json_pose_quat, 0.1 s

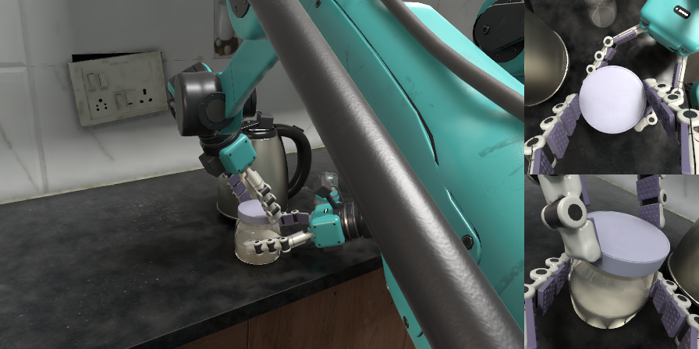R 722 -147 41, 70 65 -31, 68 -73 0, 88. L 722 -144 103, 3 -50 -87, -100 -6 0, 77. Camera 68 304 460, 77 -53 -35, -56 -83 4
{"right": {"position": [0.722, -0.147, 0.041], "rotation": [0.215, -0.754, -0.294, -0.547], "gripper": 0.088}, "left": {"position": [0.722, -0.144, 0.103], "rotation": [0.178, 0.703, -0.662, 0.188], "gripper": 0.077}}

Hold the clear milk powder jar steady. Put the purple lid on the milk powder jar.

{"right": {"rotation": [0.216, -0.754, -0.294, -0.547], "gripper": 0.072}, "left": {"gripper": 0.096}}
